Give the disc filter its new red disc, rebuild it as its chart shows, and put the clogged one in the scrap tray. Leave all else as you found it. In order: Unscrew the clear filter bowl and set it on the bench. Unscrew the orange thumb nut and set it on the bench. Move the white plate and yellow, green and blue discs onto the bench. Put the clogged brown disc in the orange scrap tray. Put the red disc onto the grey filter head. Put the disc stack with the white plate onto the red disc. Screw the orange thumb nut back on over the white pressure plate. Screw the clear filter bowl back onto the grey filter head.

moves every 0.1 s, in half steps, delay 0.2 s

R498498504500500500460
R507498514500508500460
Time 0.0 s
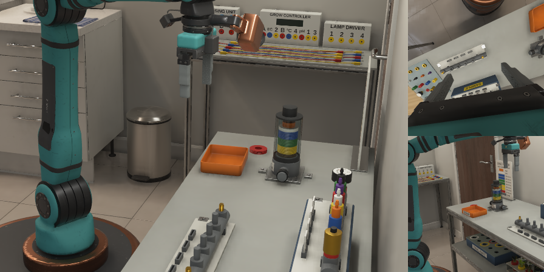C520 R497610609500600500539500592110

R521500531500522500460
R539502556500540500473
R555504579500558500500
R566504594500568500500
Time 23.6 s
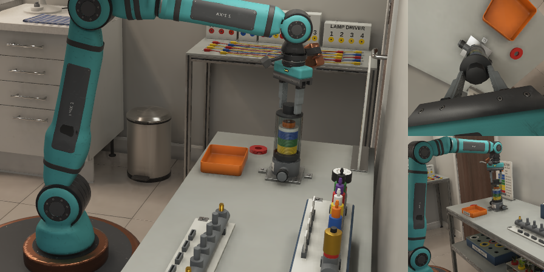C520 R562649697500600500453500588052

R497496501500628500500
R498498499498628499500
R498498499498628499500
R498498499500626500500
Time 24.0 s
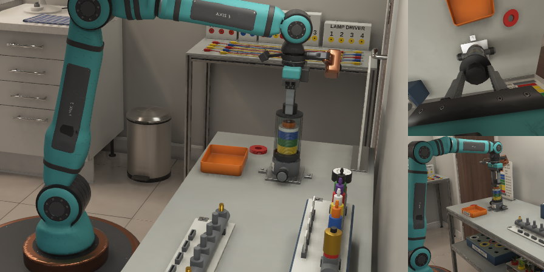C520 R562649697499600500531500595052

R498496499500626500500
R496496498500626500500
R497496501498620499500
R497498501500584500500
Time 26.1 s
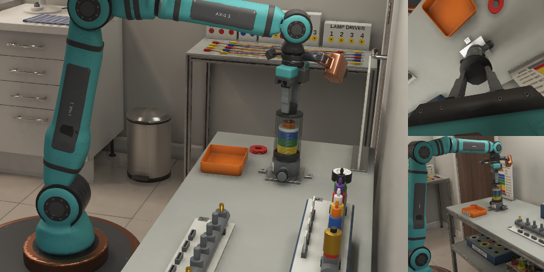C520 R562648697499600500549500587041

R498492499501370498500
R498492499501370498500
R498492499501370498500
R498492499501368498500
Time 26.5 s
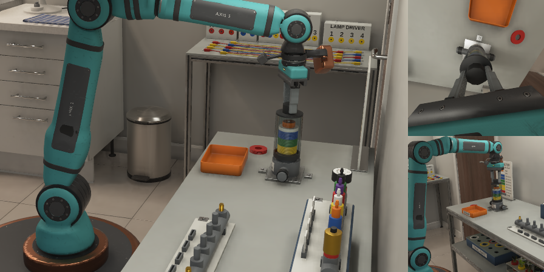C520 R562648697499600500470500595041

R498492499501368498500
R497492501501368498500
R497492501501370498500
R497492501500370500500
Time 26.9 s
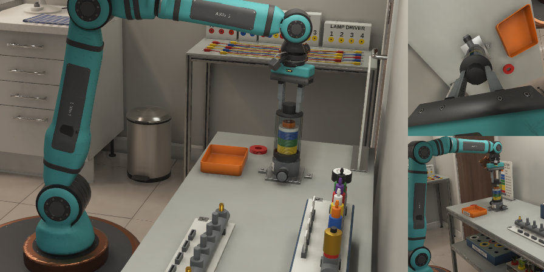C520 R562648697500600500409500542041

R497492501500370500500
R497492501500368500500
R497492501500368500500
R497492501500394500500
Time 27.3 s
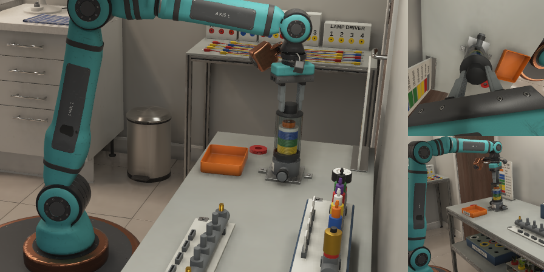C520 R562648697500600500407500462041

R497492501500438500500
hold
hold
hold
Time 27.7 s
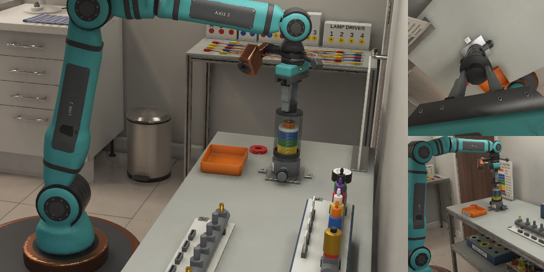C520 R562647697500600500443500418041

R496496498
R496486498500504500500
R496466498500512500500
R498440499500532500500
R498416499500558500500
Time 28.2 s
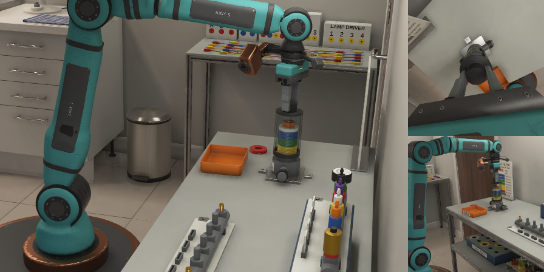C520 R562646697500600500443500418041

R498398499501584498500
R498382499501604498500
R490388489501614498500
R473412471503618499500
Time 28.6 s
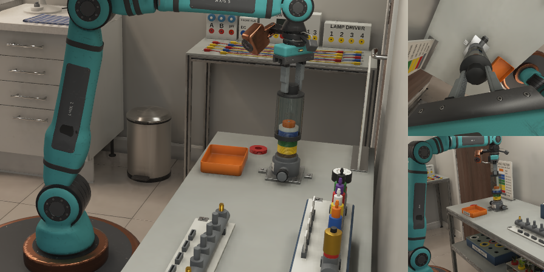C520 R562632697500600500416500446041

R451452446501618498500
R431488424500616500500
R418516408500616500500
R414532402500614500500
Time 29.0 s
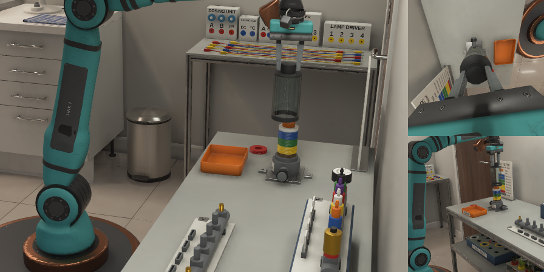C520 R557618691500600500401500517041

R414546406500614500500
R424564415498610499500
R435586428498604499500
R451606446498594499500
